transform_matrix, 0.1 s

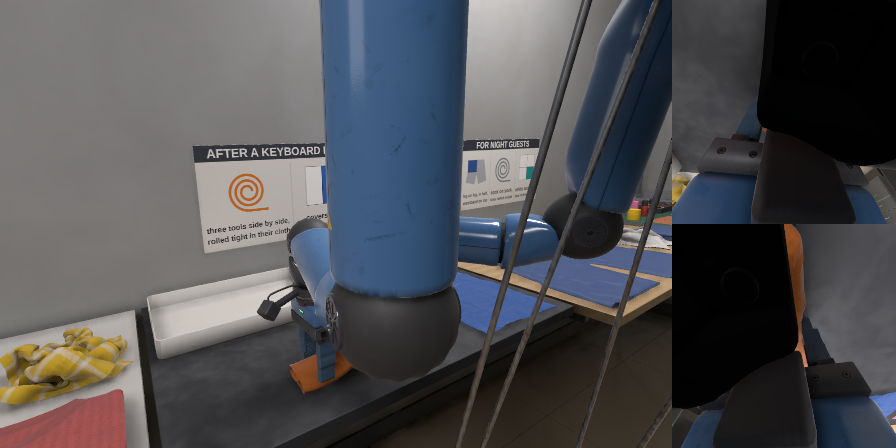R 378 14 26, 0 0 -100, 100 0 0, 48. L 378 131 26, 0 -1 -100, -100 1 0, 50. Base. Camera -127 381 388, 84 -50 -20, -51 -86 -4
right matrix: 0.004 1.000 0.000 0.378 1.000 -0.004 -0.005 0.014 -0.005 0.000 -1.000 0.026; gripper: 0.048
left matrix: -0.007 -1.000 0.001 0.378 -1.000 0.007 -0.007 0.131 0.007 -0.001 -1.000 0.026; gripper: 0.050
base: 0.000 0.000 0.000

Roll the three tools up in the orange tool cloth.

right matrix: 0.008 1.000 0.003 0.382 1.000 -0.008 -0.001 0.040 -0.001 0.003 -1.000 0.026; gripper: 0.045
left matrix: -0.008 -1.000 0.001 0.380 -1.000 0.008 -0.004 0.156 0.004 -0.001 -1.000 0.026
